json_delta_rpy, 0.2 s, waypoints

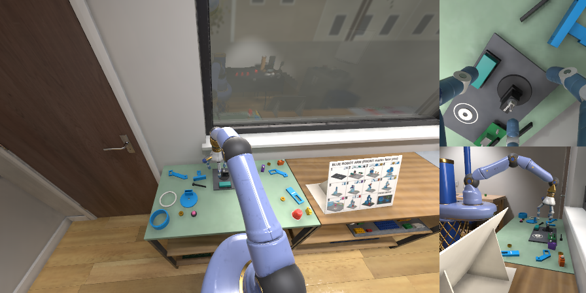R 613 111 910, -13 0 -99, 99 10 -13, 93, tips 0 -55 147, 47 27 147, -47 27 147. Base. Camera 24 145 1623, 75 -6 -66, -8 -100 0

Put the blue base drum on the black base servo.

{"arm": {"position": {"x": -73.5, "y": 86.0, "z": 0.0}, "rotation": {"roll": 1.4, "pitch": -2.1, "yaw": 12.8}, "grip": 0.74, "thumb": {"thumb_x": 0.0, "thumb_y": -5.7, "thumb_z": 0.0}, "index": {"index_x": 5.7, "index_y": 3.8, "index_z": -0.2}, "middle": {"middle_x": -5.7, "middle_y": 3.4, "middle_z": -0.2}}, "base": {"forward": 0.0, "left": 0.4, "turn_left": 0.0}}
